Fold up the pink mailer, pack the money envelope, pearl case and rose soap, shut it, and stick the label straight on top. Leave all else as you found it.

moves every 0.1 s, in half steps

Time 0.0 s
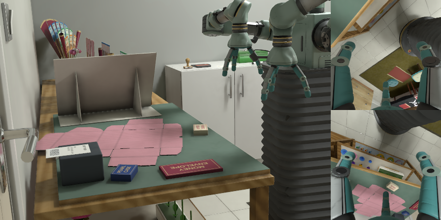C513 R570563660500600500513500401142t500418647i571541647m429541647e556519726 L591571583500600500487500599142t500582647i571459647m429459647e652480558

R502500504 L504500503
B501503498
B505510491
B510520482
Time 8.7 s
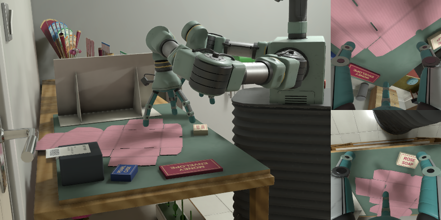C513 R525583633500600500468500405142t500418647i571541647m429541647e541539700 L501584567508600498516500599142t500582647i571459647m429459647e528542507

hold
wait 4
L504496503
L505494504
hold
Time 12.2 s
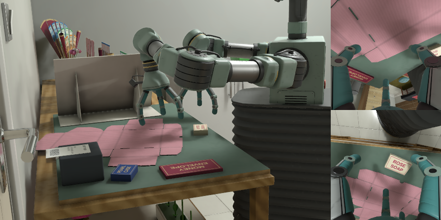C513 R526591619501600507488507401121t500431647i559534647m441534647e537540684 L492585579515599496501504600121t500569647i559466647m441466647e517541521

R509522458t500505500i490495500m510495500 L432516601491462484500t500495500i490506500m510506500
Rt500506500i490494500m510494500 L431514602492462486500t500495500i491505500m509505500
Rt500507500i490494500m510494500 L431514602492462486500t500493500i490506500m510506500
R503498501t500508500i496498500m504498500 L429516599492462486500t500492500i490506500m510506500
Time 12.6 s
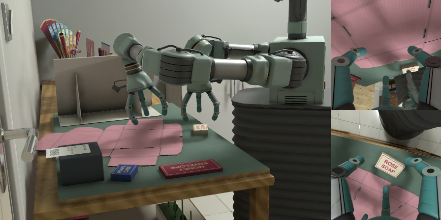C513 R527594614501600509496509400097t500439647i547527647m453527647e537541678 L481588595526597495480510598098t500562647i548473647m452473647e507541542

Rt500508500i496498500m504498500 L430516596492464486500t500492499i490506499m510506499
Rt500508500i497498500m503498500 L436516588493466488500t500492500i490506494m510506494
Rt500499500i496498500m504498500 L443512579494470489500t500491500i490506490m510506490
Rt500507500i486491498m514491498 L454510566495474491500t500491500i489506487m511506487
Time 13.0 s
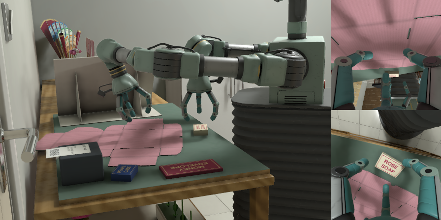C513 R527594614501600509496509400086t500447647i543525647m457525647e537541678 L470591610535594497463516591070t500551647i534481641m466481641e503541565

Rt500503500i499500500m500499500 L470504544497484495500t500489494i496502494m504502494
Rt500504500 Lt500488491i496502496m504502496
Lt500488488i498501498m502501498
Lt500490495i496502497m504502497
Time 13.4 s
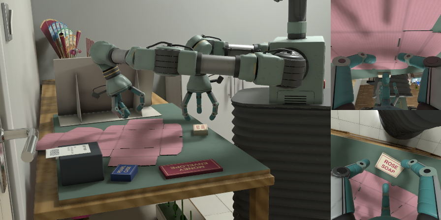C513 R527594614501600509496509400080t500451647i541524647m458523647e537541677 L466592616538593499457519588050t500535638i527484633m473484633e503541578

Rm499501500 L504498500t500492501i490506495m510506495
Ri501500500 Lt500502501i499500500m501500500
Lt500501496i502499501m498499501
Lt500500496i502499501m498499501
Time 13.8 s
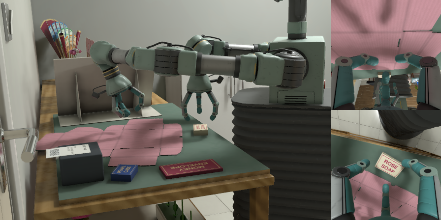C513 R527594614501600509496509400082t500451647i542525647m458524647e537541678 L466592616537593499457519588042t500532636i524486632m476486632e503541577

Lt500498497i503499501m497499501
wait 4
R503496501
R505494502 L506498499
hold
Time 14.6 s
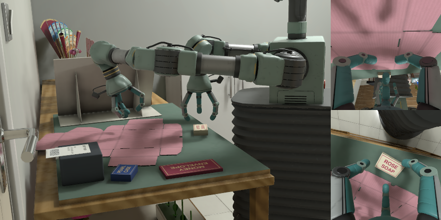C513 R527594614501600509496509400082t500451647i542524647m458524647e537541678 L466592616537593499457519588044t500530633i526485633m474485633e503541577

hold
hold
R501502502
R501522502
